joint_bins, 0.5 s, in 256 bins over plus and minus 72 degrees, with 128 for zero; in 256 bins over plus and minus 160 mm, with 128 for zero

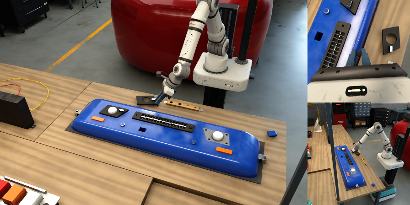R joints 13 28 118 -66 29 -69, 555 -219 131, 22 -51 -83, -92 -40 1, 16. Torso joints 544. Base. Camera 1667 212 1060, -73 -30 -62, -36 93 -2

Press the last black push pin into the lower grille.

139 138 105 150 115 75 17 128 128 128 128
